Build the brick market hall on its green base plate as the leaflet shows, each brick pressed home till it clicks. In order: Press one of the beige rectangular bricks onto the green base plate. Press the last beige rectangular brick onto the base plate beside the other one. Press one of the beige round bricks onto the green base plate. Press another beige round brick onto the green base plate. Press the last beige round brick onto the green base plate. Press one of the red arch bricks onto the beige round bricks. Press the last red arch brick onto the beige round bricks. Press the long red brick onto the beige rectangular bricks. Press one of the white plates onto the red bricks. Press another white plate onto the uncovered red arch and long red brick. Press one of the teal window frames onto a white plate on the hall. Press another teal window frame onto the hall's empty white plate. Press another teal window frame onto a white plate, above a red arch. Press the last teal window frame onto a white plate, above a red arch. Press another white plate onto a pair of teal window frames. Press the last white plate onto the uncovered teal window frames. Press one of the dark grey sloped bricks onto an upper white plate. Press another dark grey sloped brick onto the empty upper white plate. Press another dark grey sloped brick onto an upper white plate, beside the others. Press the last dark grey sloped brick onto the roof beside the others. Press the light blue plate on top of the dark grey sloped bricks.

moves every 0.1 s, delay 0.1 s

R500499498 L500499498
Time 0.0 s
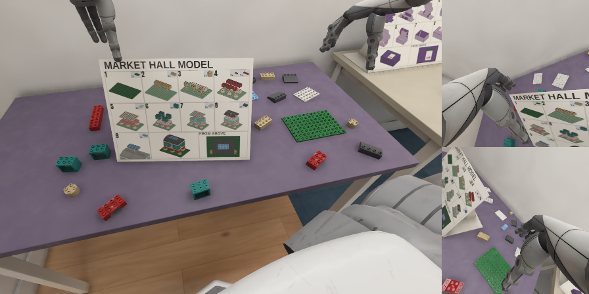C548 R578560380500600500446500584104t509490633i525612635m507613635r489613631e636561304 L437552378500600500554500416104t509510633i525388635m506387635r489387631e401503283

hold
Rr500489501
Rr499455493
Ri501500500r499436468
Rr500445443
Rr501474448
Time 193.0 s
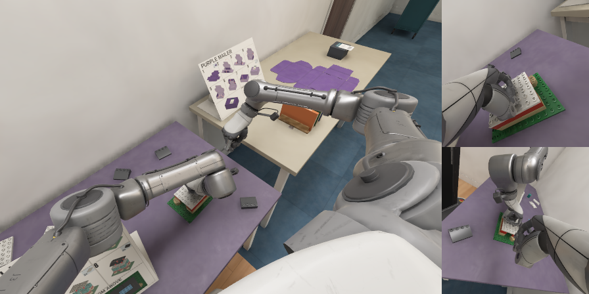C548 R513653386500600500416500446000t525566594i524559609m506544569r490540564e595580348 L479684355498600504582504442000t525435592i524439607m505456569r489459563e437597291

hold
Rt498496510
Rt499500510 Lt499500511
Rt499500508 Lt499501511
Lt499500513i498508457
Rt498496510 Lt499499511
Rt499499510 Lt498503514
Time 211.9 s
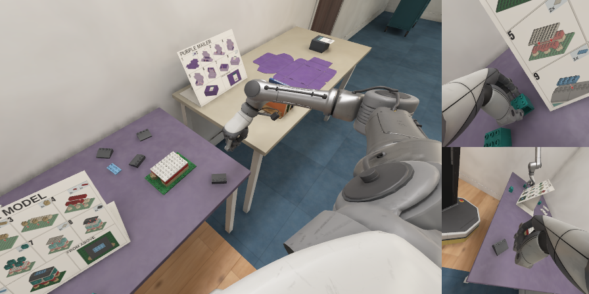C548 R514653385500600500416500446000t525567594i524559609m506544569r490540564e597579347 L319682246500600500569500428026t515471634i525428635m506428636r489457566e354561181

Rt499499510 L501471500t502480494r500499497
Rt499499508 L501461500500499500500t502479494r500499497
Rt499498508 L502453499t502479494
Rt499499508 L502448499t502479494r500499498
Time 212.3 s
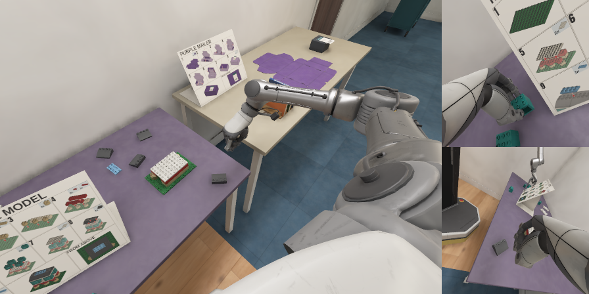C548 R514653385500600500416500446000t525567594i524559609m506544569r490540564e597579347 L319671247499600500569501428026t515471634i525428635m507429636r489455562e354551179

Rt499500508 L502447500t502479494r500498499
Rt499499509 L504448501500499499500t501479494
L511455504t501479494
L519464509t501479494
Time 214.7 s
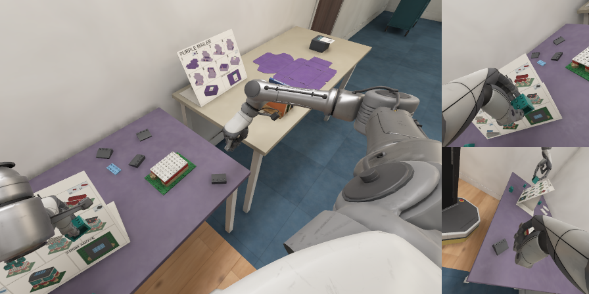C548 R514653385500600500416500446000t525567594i524559609m506544569r490540564e596579347 L407632304500600499573500432026t515471634i525428635m507429636r489453560e356558240

Rt499498508 L526496545501499500500t501480494
Rt499499509 L526496545t501480494
Rt499498510 L526495545t501480494
Rt499499508 L526495546t501480494
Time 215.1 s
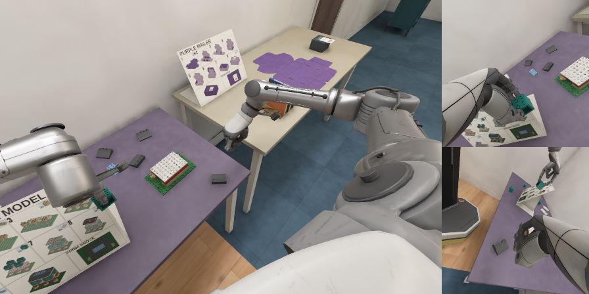C548 R514653385500600500416500446000t525567594i524559609m506544569r490540564e596579346 L418630324500600499574499433026t515471634i525428635m507429636r489453560e366561260

Rt498496511 L526496546501499500500t501480494
Rt499499510 L525496545t501480494
Rt499499508 L525496545t501480494
Rt499498508 L525495545t501480494
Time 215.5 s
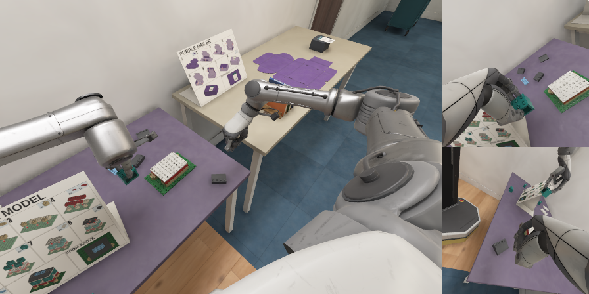C548 R514653385500600500416500446000t525567594i524559609m506544569r490540564e596579346 L429629344500600498575499434026t515471634i525428635m507429636r489453560e380561276

Rt499499508 L524498543t501480494
Rt499500508 L522502540502499500500t501480494e537506524
Rt499500508 L517513531t501480494e533513518
L512525522t501480494e526517511
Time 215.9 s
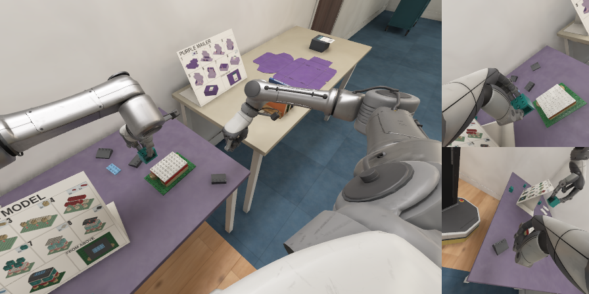C548 R514653385500600500416500446000t525566594i524559610m506544569r490540564e596579346 L440629363500600498575499434026t515471634i525428635m507429636r489453560e396562289

L505537511t501480494e520524505
L501547503501499500500t501480494e516529500
L499551499t501480494e514530498
L498550498t501480494e514530497
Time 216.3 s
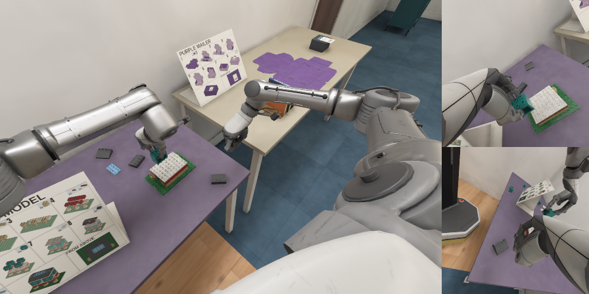C548 R514653385500600500416500446000t525566594i524559610m506544569r490540564e596579346 L444644370500600498576499435026t515471634i525428635m507429636r489453560e405571292

L498543498t501480494
L498534498t501480494
Rt498496511 L498522498t501480494
Rt499499510 L499511498501499500500t501480494
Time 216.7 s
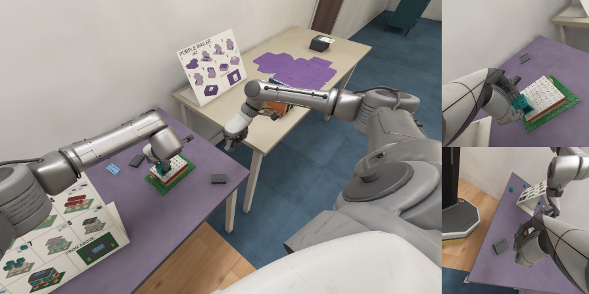C548 R514653385500600500416500446000t525567594i524559609m506544569r490540564e596579346 L444662370500600499576500435026t515471634i525428635m507429636r489453560e410581290

Rt499500507 L499504498t501480494
Rt499499508 Lt501480494
Rt499500509 Lt501480494
Rt499498511 Lt501480494
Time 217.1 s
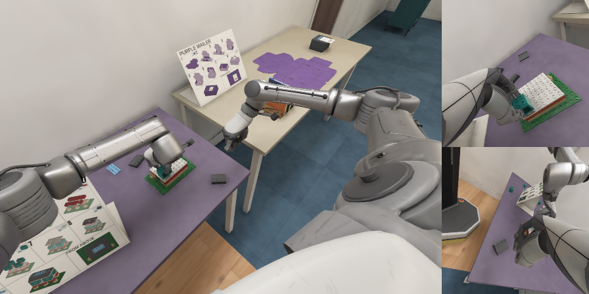C548 R514653385500600500416500446000t525567594i524559609m506544569r490540564e596579346 L444666370500600500577500436026t515471634i525428635m507429636r489453560e411583290

Rt499499508 Lt501480494
Rt498496510 Lt501480494
Rt499499509 Lt501480494
Rt499498510 Lt501480494
Rt499499508 Lt501480494
Rt498496510 Lt501480494
Rt499499510 Lt501480494
Rt499500508 L498498498t500480494
Rt499498508 Lt500480494
Rt499499509 Lt500480494
Rt499498510 Lt500480494
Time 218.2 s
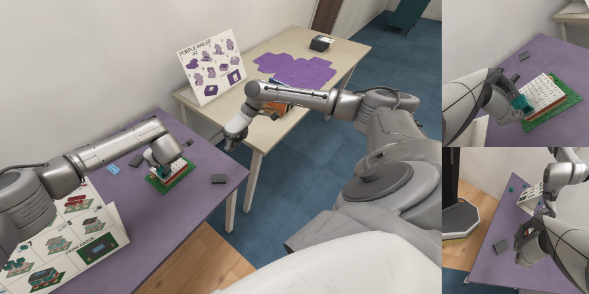C548 R514653385500600500416500446000t525567594i524559609m506544569r490540564e596579346 L443666370500600500577500436026t515471634i525428635m507429636r489453560e411583290

Rt499499508 Lt500480494
Rt498496511 L500500499t500480494
Rt499499510 L501503499501501501500t500480494
Rt499499508 L502505499501502501500t500480494
Rt499498508 L501507499t500480494
Rt499499508 L500508499500501501500t500480494e508501503
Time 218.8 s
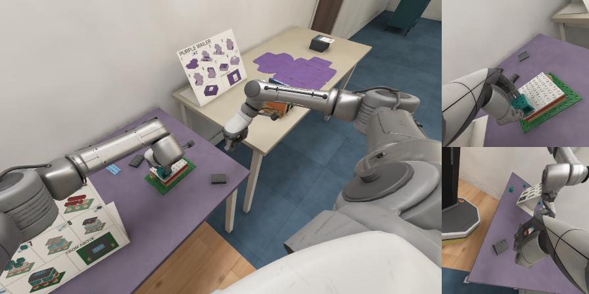C548 R514653385500600500416500446000t525567594i524559609m506544569r490540564e596579346 L444667370499600500576501435026t515471634i525428635m507429636r489453560e411583290

Rt499499509 L500506499t500480494e507498503
L501502499t500480494e506498503
Rt499500507 Lt500480494e504498502
Rt499499507 Lt500480494
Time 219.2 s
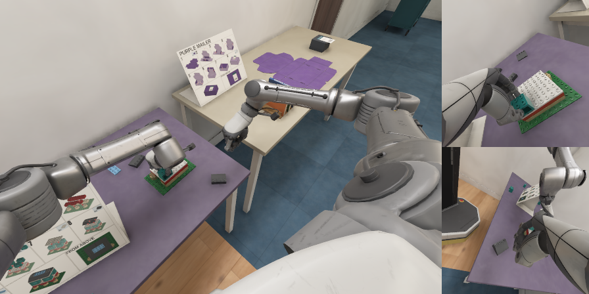C548 R514653385500600500416500446000t525567594i524559610m506544569r490540564e596579346 L444670370498600500575502434026t515471634i525428635m507429636r489453560e413583291

Rt499499509 Lt500480494
Rt499498508 Lt500480494
Rt499498510 Lt500480494
Lt500480494
Lt500480494
Rt499498510 Lt500480494
Rt499499507 Lt500487496i500506498m499508497
Rt499498508 Lt500497500i500501500m500502500
Rt499500509 Lt500501500i500499500m500499500
Rt499498510
Rt499499507 Li500499500m500499500
Rt498496510 Lt500501500i500499500m500499500
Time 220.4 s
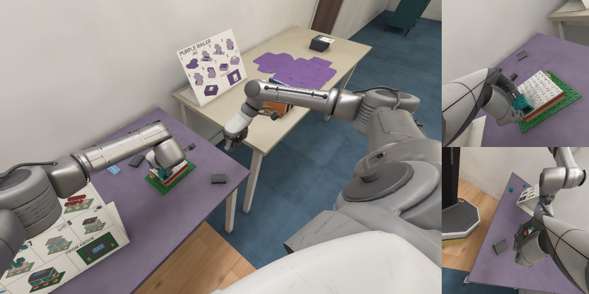C548 R514653385500600500416500446000t525567594i524559610m506544569r490540564e596579346 L444670370498600500575502434030t515473634i526426635m507427636r489453560e413582291

Rt499499509 Lt499503500i500496500m500496500
Rt499498510 Lt499507500i500493500m500491499r500502504
Rt499499508 Lt499505500i500494500m500494499r500503507
Rt498496510 Li500498500r500503507
Rt499499509 Lr500501506
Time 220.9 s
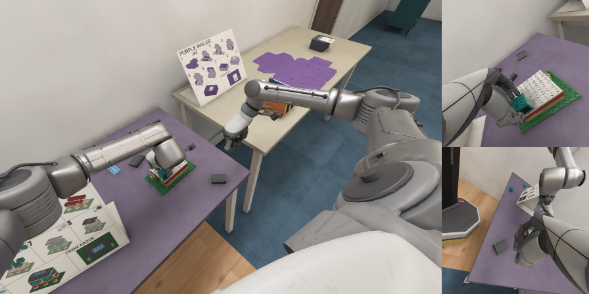C548 R514653385500600500416500446000t525567594i524559610m506544569r490540564e596579346 L444670370498600500575502434042t514478634i526420636m507420635r489455564e413582291

Rt499500507 Lm500501500r500501504
Rt499498508 L499497499r500500503
Rt499499509 L499491499r500500502
Rt499498510 L501486497500500499500
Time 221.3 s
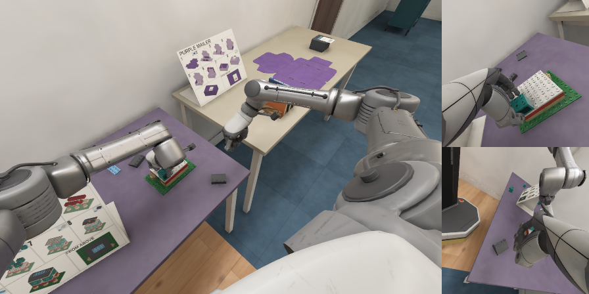C548 R514653385500600500416500446000t525567594i524559609m506544569r490540564e596579346 L444670370498600500575502434042t514479634i526421635m507420635r489457570e413582291

Rt499499508 L506485493497500495500
Rt498496510 L509487491495500493500
Rt499499510 L510492490494500492500
Rt499499508 L510497490494500492500
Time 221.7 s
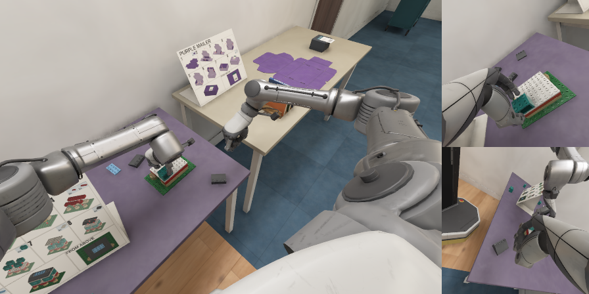C548 R514653385500600500416500446000t525567594i524559609m506544569r490540564e596579346 L446664368503600497575495434042t514479634i526421635m507420635r489456571e410580291

Rt499498508 L506502494
Rt499499509 L501507497
Rt499499507 L500511498
L500511498
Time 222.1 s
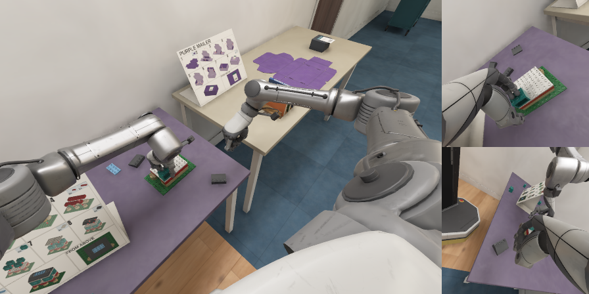C548 R514653385500600500416500446000t525567594i524559609m506544569r490540564e596579346 L449665366510599491574486435042t514479634i526421635m507420635r489456571e410581290

L499512498i500499500
Rt499500508 L499512498i500497501m500497501
Rt499500510 Lm500496501
Li500495502
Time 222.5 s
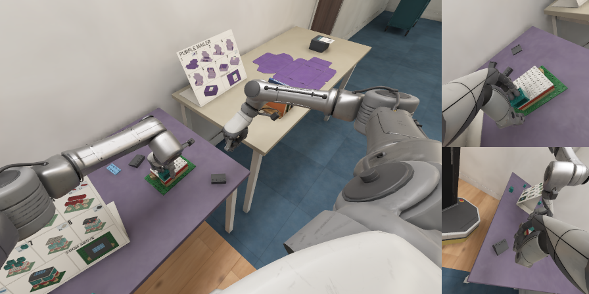C548 R513653385500600500416500446000t525566594i524559610m506544569r490540564e596579347 L449667367510599493575488435039t514479634i525423634m507423634r489456571e410582291

Li501495502m500495502
Li501494502m500494502
Li501493502m500493502
L500510497
Li501492502m500493502
Li502492502m501492502
Rt499499507i499490471 Li502491502
Rt497491516i499489486m500498507 Lm501491503
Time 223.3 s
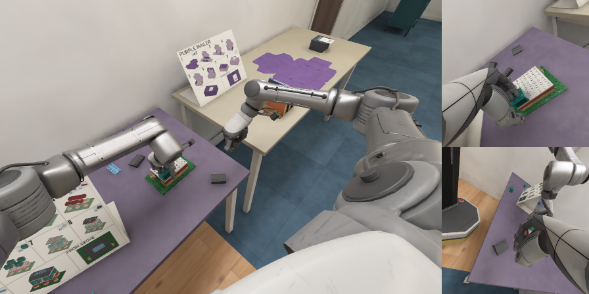C548 R513653386500600500416500446000t525567594i524559610m506544569r490540564e595579347 L449667367509599493575489435040t514479634i525423635m507423635r489456571e410582291

Rt491465533i500499514m500501529r500501502 Li502490503
Rt487441536i502527530m500528557r500502504 Lm501491503
Rt485422529i504555521m501562558r500501505 Li502489502m501490502
Rt488436512i502550506m501560537r500501505
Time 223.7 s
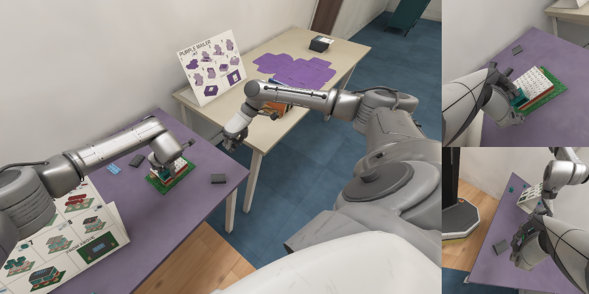C548 R513653386500600500416500446013t516534626i525573636m505552613r490542566e595579348 L449667368509599493575489435041t514479634i525422636m507422635r489456571e410582292

Rt495470499m501540510r500502504
Rt499492500m501520500 Li502489502
Li502488502m501490502
Rt500501502 Li503488502
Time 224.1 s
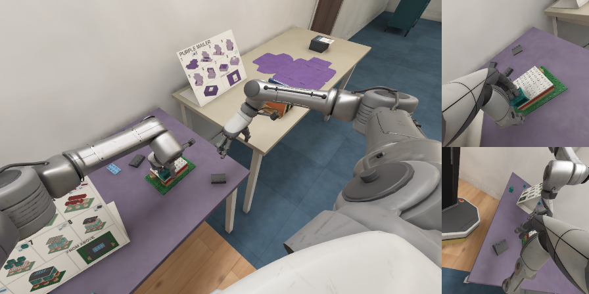C548 R513653386500600500416500446104t509489630i526613635m507608635r490543571e595579348 L449667368509599493575489435041t514479634i525422635m507421635r489456571e410582292

L499510498
Ri500499500 L499509498i503488501m500490502
Rt500501501 L500506498i503488501m500490502
Rt500501501 L501502497i503488501m500490502
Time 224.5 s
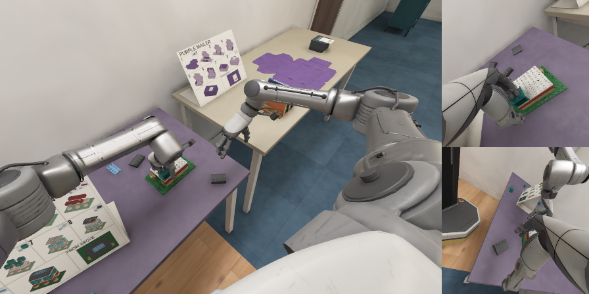C548 R513653386500600500416500446104t509490632i526613635m507612635r490544571e595579348 L449667367509599493575488435042t514479634i526421636m507420635r489456571e410582292

R498500498 L501495496
R494500495t500500501 L501487496i502492501
R486500490500499500500i499500500 L499480493i500498500m500498500
R475501483500498500500 L496475487500501500500i498506500m500507499
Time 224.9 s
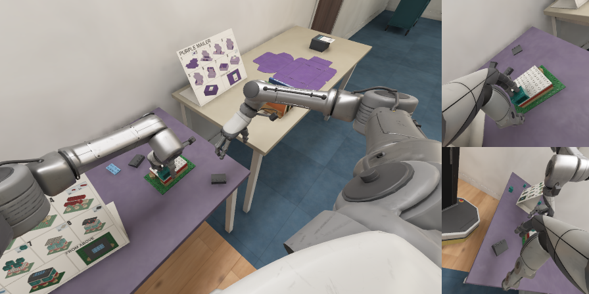C548 R512653384500600500416500446104t509490633i526612635m507612635r490544571e596579346 L450663365510599492575487435052t514479634i528410637m507411637r489456571e409580290

R466503477501497500500t501507501i500494501m500497500 L490474479500502500500i498510499m500509498e476489492
R458505473501497500500t502510501i500491501m500494500 L484476469500503500500i498509499e468488487
R453505471500497500500t502512501i500488501m500491500 L480478461500503501500e462488481
R452506470500497500500t502510500i500489500m500489500 L477479456500503501500
